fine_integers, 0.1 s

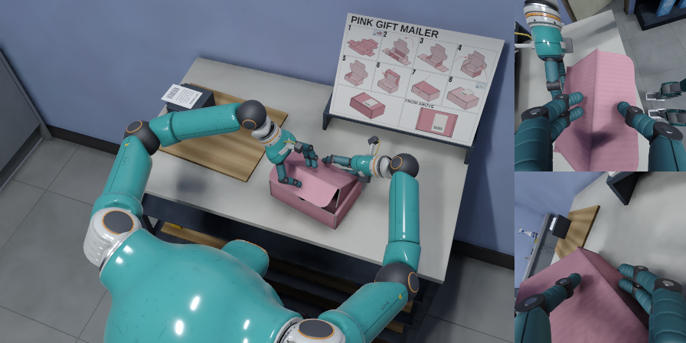R 598 -6 936, 9 83 -56, 49 -52 -70, 53, tips 0 -36 145, 12 35 146, -12 34 146. L 476 30 1017, 15 -51 -85, -98 6 -21, 48, tips 0 33 145, 12 -32 147, -12 -32 146. Base. Camera -239 -370 2129, 47 37 -80, 52 -85 -8
59776,-577,93616,-21285,-5065,-3949,5344,0,-3604,14510,1152,3455,14630,-1151,3446,14649,47644,3000,101671,18665,-21048,7377,4799,0,3303,14506,1152,-3224,14699,-1151,-3188,14648,0,0,0

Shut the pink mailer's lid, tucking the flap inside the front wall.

59512,-210,93510,-21265,-5066,-3948,5364,0,-3601,14516,1152,3464,14623,-1151,3464,14627,47679,2966,101642,18660,-21058,7393,4717,0,3246,14469,1151,-3228,14693,-1151,-3165,14584,3,12,3
